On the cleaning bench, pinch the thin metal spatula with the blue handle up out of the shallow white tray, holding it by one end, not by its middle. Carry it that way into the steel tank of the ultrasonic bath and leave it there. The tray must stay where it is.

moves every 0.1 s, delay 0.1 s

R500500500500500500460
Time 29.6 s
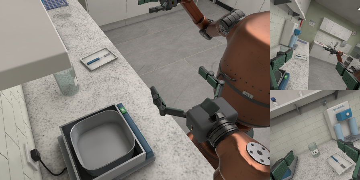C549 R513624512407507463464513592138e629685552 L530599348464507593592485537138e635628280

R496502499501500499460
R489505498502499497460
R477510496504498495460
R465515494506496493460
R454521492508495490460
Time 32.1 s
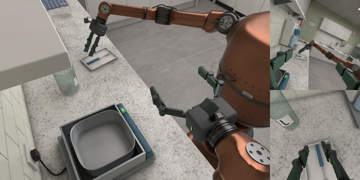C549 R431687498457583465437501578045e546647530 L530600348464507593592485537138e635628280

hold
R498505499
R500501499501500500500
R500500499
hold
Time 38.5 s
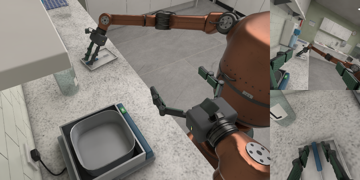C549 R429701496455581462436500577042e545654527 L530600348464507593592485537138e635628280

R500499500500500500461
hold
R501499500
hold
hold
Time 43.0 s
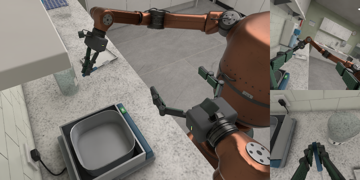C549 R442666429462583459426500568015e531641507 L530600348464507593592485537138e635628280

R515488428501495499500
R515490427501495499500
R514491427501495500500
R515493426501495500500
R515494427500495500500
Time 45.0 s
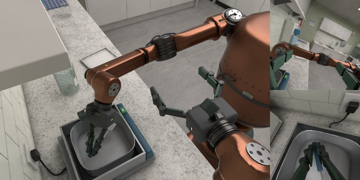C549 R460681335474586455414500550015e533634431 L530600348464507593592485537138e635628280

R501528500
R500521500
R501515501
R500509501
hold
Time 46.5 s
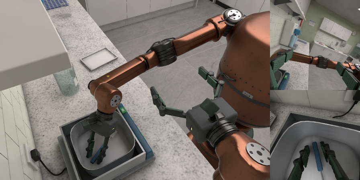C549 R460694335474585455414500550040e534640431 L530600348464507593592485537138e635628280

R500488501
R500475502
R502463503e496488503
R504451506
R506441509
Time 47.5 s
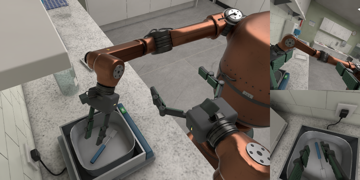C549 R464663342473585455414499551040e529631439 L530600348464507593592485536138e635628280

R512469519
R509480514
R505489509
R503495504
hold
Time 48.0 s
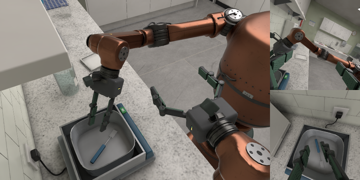C549 R467653348473585455414500550040e527628447 L530600348464507593592485537138e635628280

hold
hold
hold
hold
hold
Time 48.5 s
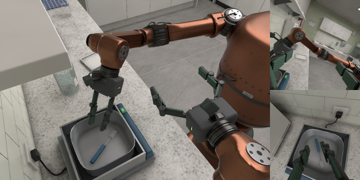C549 R467652348474585455414500550040e527627447 L530600348464507593592485537138e635628280

hold
hold
hold
hold
hold
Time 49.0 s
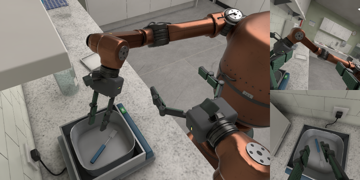C549 R467652348474585455414500550040e527627447 L530600348464507593592485537138e635628280

done
